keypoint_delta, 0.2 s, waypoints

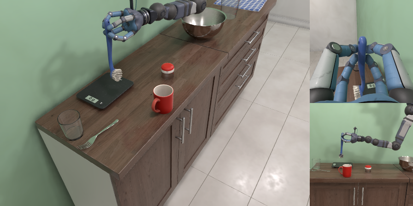R -182 413 874, -70 -5 -71, -53 70 48, 19, tips 0 -17 144, 17 2 144, 1 18 144, -17 -2 144. Base. Camera 735, -2 66 75, 100 4 0

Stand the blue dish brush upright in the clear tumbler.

R500503498492504508508483492t501510495i489488494m489491496r513511493 B500500500
